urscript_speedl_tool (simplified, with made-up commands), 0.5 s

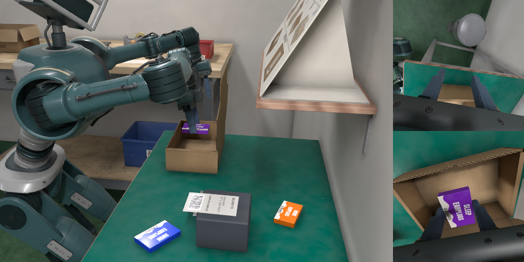R -9 466 1135, 20 98 -3, 16 0 99, 51. L 12 442 1355, 22 98 -3, 97 -22 -15, 50. Base. Camera 568, 0 39 92, 100 1 0

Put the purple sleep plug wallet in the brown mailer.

right: speedl(in_tool([0.026, 0.000, 0.110, 0.00, 0.00, 0.00]), a=5)
right: rq_move(144)
left: speedl(in_tool([0.000, 0.000, 0.000, 0.00, 0.00, 0.00]), a=5)
left: rq_move(139)
set_base([0.000, 0.000, 0.000])
